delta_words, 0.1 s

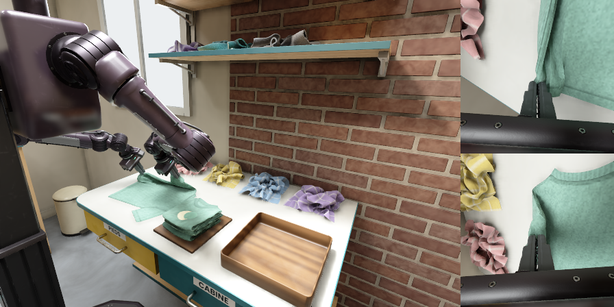R -239 436 976, 24 84 48, -38 54 -75, 2. L -441 470 1094, 23 86 46, -38 51 -77, 2. Base. Camera 530, 0 32 95, 100 -1 0

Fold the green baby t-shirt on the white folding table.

R left 8 down 7 near 17 tipaway 2 tipright 1 close 1 L left 5 down 3 near 8 tipaway 3 tipright 1 close 2
